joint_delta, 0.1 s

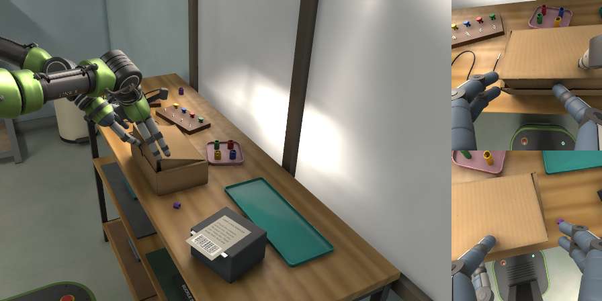R joints -23 -14 98 26 -54 100, 425 -75 126, 35 -15 -93, -11 -99 12, 89, tips 0 -54 145, 12 53 147, -12 53 147. L joints -34 -22 93 27 -26 83, 400 55 104, 68 9 -73, -5 -98 -17, 75, tips 0 46 146, 12 -48 147, -12 -45 146. Torso joints 826. Base. Camera 117 -989 682, 42 75 -51, 88 -47 3

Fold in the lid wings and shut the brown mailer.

R494498473504528487498t500502501i500500500m500500500 L497473526493501510499t500503500i500501500m500498500 B500500500
